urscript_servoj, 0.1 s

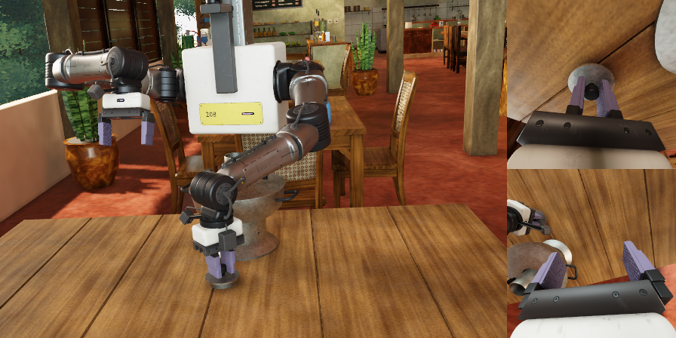R joints 104 25 -93 91 87 -85 65, 594 -80 289, 31 1 -95, 3 -100 0, 94. L joints 79 16 -94 48 87 -78 -96, 687 160 33, 0 1 -100, -78 62 0, 20. Torso joints 286. Base. Camera 1611 530 526, -92 -28 -27, -27 96 -7
servoj([1.8229, 0.4434, -1.6235, 1.5945, 1.5211, -1.4814, 1.1267]) # right
rq_move(1) # right
servoj([1.3856, 0.2743, -1.6394, 0.8358, 1.5113, -1.3648, -1.6692]) # left
rq_move(199) # left
set_torso([0.286])
set_base([0.000, 0.000, 0.0000])

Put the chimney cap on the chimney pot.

servoj([1.3931, 0.2787, -1.6367, 0.8451, 1.5124, -1.3732, -1.6646]) # left
rq_move(255) # left
